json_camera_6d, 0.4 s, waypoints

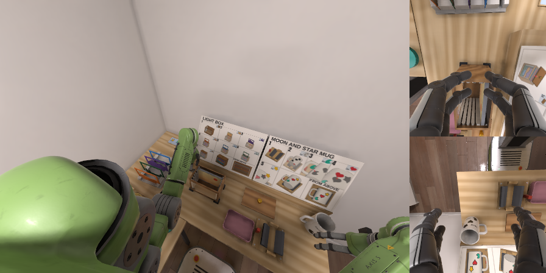R 491 415 489, 0 70 71, -90 -31 30, 126, tips 18 -74 147, 18 74 147, -18 74 147, -18 -74 147. L -73 174 812, 1 69 72, 42 -66 63, 23, tips 18 20 147, 18 -19 146, -18 -19 146, -18 20 146. Base. Head 26 45. Camera 1684, 0 -70 -71
{"right": {"position": [0.491, 0.415, 0.489], "rotation": [-0.434, 0.639, -0.635, -0.901, -0.309, 0.305], "gripper": 0.126, "thumb": [0.018, -0.074, 0.147], "index": [0.018, 0.074, 0.147], "middle": [-0.018, 0.074, 0.147], "ring": [-0.018, -0.074, 0.147]}, "left": {"position": [-0.073, 0.174, 0.812], "rotation": [-0.909, -0.296, 0.295, 0.418, -0.659, 0.626], "gripper": 0.023, "thumb": [0.018, 0.020, 0.147], "index": [0.018, -0.019, 0.146], "middle": [-0.018, -0.019, 0.146], "ring": [-0.018, 0.020, 0.146]}, "base": [0.000, 0.000, 0.000], "head": [0.449, 0.788]}

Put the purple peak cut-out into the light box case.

{"right": {"position": [0.491, 0.415, 0.490], "rotation": [-0.434, 0.639, -0.635, -0.901, -0.308, 0.305], "gripper": 0.126, "thumb": [0.018, -0.074, 0.147], "index": [0.018, 0.074, 0.147], "middle": [-0.018, 0.074, 0.147], "ring": [-0.018, -0.074, 0.147]}, "left": {"position": [-0.216, 0.142, 0.845], "rotation": [-0.922, -0.278, 0.271, 0.388, -0.661, 0.642], "gripper": 0.023, "thumb": [0.018, 0.019, 0.146], "index": [0.018, -0.019, 0.146], "middle": [-0.018, -0.019, 0.146], "ring": [-0.018, 0.020, 0.146]}, "base": [0.000, 0.000, 0.000], "head": [0.449, 0.788]}
